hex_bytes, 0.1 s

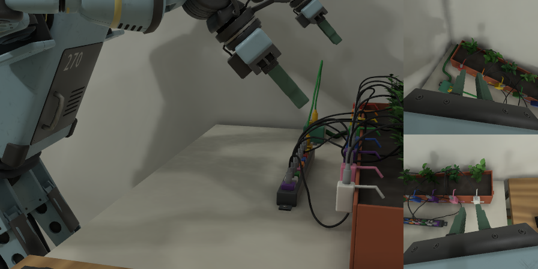R 146 137 862, 67 75 -2, -4 1 -100, 24. L 357 89 1550, 67 74 -2, -3 0 -100, 24. Base. Camera 386, 0 22 98, 100 0 0

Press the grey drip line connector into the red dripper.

done
